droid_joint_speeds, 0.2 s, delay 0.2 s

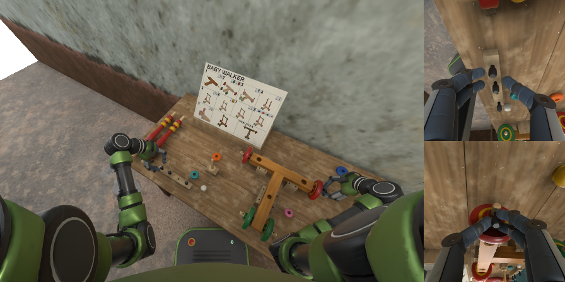R joints 63 -3 115 38 -91 147, 325 -495 93, 8 27 -96, -96 28 0, 6, tips 0 -12 145, 12 12 146, -12 11 146. L joints 21 1 106 46 -96 132, 456 250 74, -16 -25 -96, 72 -69 6, 28, tips 0 22 145, 12 -23 146, -12 -22 146. Torso joints 589. Base. Head 0 57. Camera 102 -1 841, 54 0 -84, 0 -100 0

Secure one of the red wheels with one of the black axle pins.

[0.00, 0.00, 0.00, 0.00, 0.00, 0.00, 1.00, 0.000, 0.000, 0.000, 0.000, 0.000, 0.000, 0.000, 0.000, 0.000, 0.00, -0.02, -0.02, 0.00, 0.03, -0.03, 0.83, 0.000, 0.006, 0.004, 0.000, 0.000, 0.000, 0.000, 0.000, 0.000, 0.000, 0.000, 0.000, 0.00, 0.00, 0.00]
